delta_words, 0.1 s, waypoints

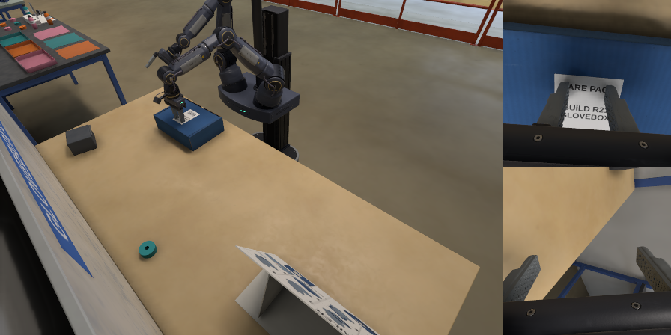R -565 687 1475, -72 58 -38, -51 -82 -26, 110. L -403 777 1157, 0 100 0, -74 0 67, 40. Base. Camera 1675, -4 70 71, 100 6 0

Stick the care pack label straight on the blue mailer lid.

R away 1 L right 7 up 6 away 8 tipnear 1 open 1 B499500500
